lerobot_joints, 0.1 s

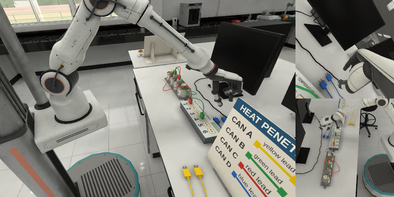R joints 28 34 95 0 4 -23, 724 -354 137, 9 -29 -95, 97 -20 15, 24, tips 21 35 177, 22 98 178, 9 62 105, -14 57 94, -31 55 84. Torso joints 533. Camera 74 -687 590, 42 71 -56, 85 -53 -4
{"j1.pos": 28.3, "j2.pos": 33.6, "j3.pos": 94.7, "j4.pos": 0.0, "j5.pos": 4.5, "j6.pos": -23.4, "grip.pos": 18, "thumb_x.pos": 21.5, "thumb_y.pos": 34.9, "thumb_z.pos": 177.0, "index_x.pos": 21.5, "index_y.pos": 98.3, "index_z.pos": 178.0, "middle_x.pos": 9.1, "middle_y.pos": 62.0, "middle_z.pos": 105.3, "ring_x.pos": -14.0, "ring_y.pos": 57.4, "ring_z.pos": 94.0, "little_x.pos": -30.6, "little_y.pos": 55.3, "little_z.pos": 84.4, "t1.pos": 533.2}

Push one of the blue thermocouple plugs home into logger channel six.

{"j1.pos": 29.4, "j2.pos": 35.3, "j3.pos": 92.2, "j4.pos": 17.8, "j5.pos": 7.5, "j6.pos": -39.6, "grip.pos": 17, "thumb_x.pos": 21.5, "thumb_y.pos": 34.9, "thumb_z.pos": 177.0, "index_x.pos": 21.4, "index_y.pos": 97.8, "index_z.pos": 177.9, "middle_x.pos": 8.9, "middle_y.pos": 62.3, "middle_z.pos": 105.5, "ring_x.pos": -14.0, "ring_y.pos": 57.4, "ring_z.pos": 94.1, "little_x.pos": -30.3, "little_y.pos": 55.4, "little_z.pos": 84.4, "t1.pos": 533.2}
